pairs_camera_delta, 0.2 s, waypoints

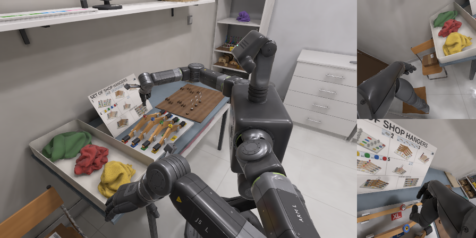R -218 -95 1215, 0 82 57, -30 -54 78, 10, tips 18 30 107, 18 65 108, 6 44 74, -10 40 66, -22 39 60. L -119 254 535, 0 82 57, 98 10 -15, 96, tips 15 12 123, 21 -106 124, 4 -106 125, -13 -107 122, -28 -104 102. Base. Camera 806, 0 -82 -57

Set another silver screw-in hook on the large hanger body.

R: position x=+1 y=-4 z=-3 grip=-1 thumb thumb_x=-1 thumb_y=+1 thumb_z=-1 index index_x=+0 index_y=-1 index_z=-1 middle middle_x=+0 middle_y=+0 middle_z=+0 little little_x=+1 little_y=+0 little_z=+0 | L: position x=+0 y=+0 z=+0 | base forward=+0 left=+0 turn_left=+0.0
